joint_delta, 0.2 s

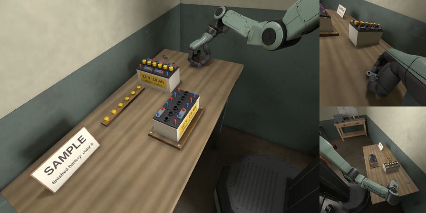R joints 41 29 62 40 -93 -65, 575 -235 9, -15 25 -96, 85 52 0, 2, tips 22 39 129, 25 69 131, 8 52 85, -13 48 75. Torso joints 678. Base. Camera 279 571 539, 42 -58 -70, -85 -52 -9

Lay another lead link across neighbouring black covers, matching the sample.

R491476584503467553498t501507497i501493497m500500496r500500497 B500500500
